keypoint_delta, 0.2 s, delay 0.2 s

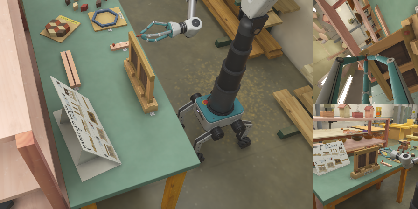R -1 1133 1281, -94 -2 -33, 28 49 -82, 8, tips 0 -10 200, 8 7 200, -10 6 200. Base. Camera 1374, 5 80 59, 100 -6 0

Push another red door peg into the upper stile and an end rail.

R497501498502504495496496509t500514495i485490493m516489493 B500500500
